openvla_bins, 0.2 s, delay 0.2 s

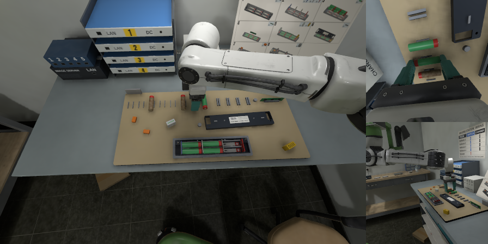R 43 -86 522, 0 42 91, 4 91 -42, 65. Base. Head 18 65. Camera 472, 0 -42 -91

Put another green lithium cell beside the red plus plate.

129 124 118 128 130 133 167 128 128 128 128 128
